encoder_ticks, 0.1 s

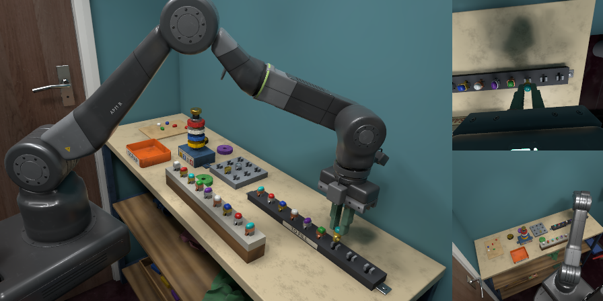R joints 52 55 56 0 70 -37, 406 -547 78, -1 0 -100, -26 -97 0, 14. Torso joints 427. Base. Camera -222 -729 541, 71 56 -43, 63 -78 3
2637,2673,2681,2044,2839,1630,14,427,0,0,2048

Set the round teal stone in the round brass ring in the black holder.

2637,2675,2681,2044,2837,1629,0,427,0,0,2048
